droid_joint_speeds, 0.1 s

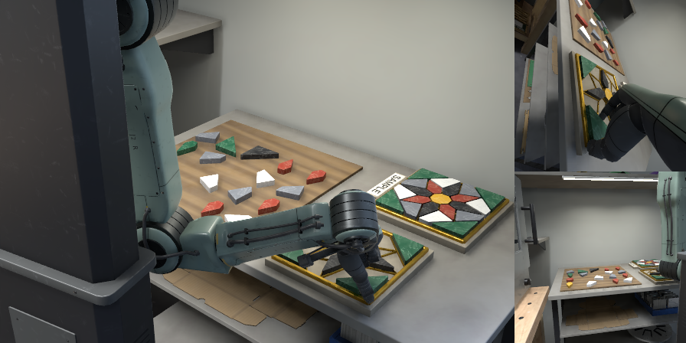R joints 78 -2 116 43 -105 -103, 289 -329 42, 19 -29 -94, 84 54 0, 30, tips 19 22 148, 19 88 150, 8 54 76, -14 51 68. Torso joints 735. Base. Camera -711 -634 821, 78 41 -47, 47 -88 1

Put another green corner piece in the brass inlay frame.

[0.00, 0.00, -0.02, 0.00, 0.01, -0.01, 0.87, -0.012, -0.030, 0.007, -0.008, 0.022, 0.008, 0.000, 0.000, 0.000, 0.000, 0.000, 0.000, 0.000, 0.000, 0.000, 0.00]
